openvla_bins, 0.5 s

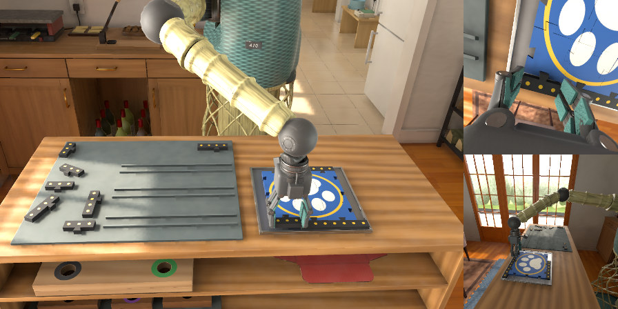R 141 158 1036, -3 85 52, 100 0 6, 69. Base. Camera 725, 2 -84 -53

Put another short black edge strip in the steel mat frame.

128 132 132 128 128 128 138 128 128 128
